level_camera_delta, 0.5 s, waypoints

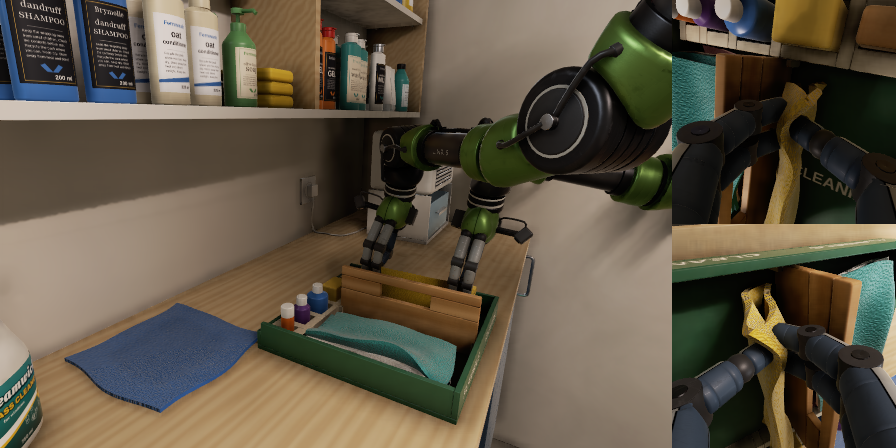R 220 286 626, -31 88 -37, -40 -47 -79, 0, tips 0 -15 144, 12 0 145, -12 4 147. L 78 287 707, -34 88 -34, 39 46 80, 0, tips 0 11 144, 12 -6 147, -12 -6 145. Base. Camera 386, 1 27 96, 100 -2 0

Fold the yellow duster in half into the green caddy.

R512512519500500500500t500510496i500492496m500490495 L511512519501500503500t500492496i500511495m500505498
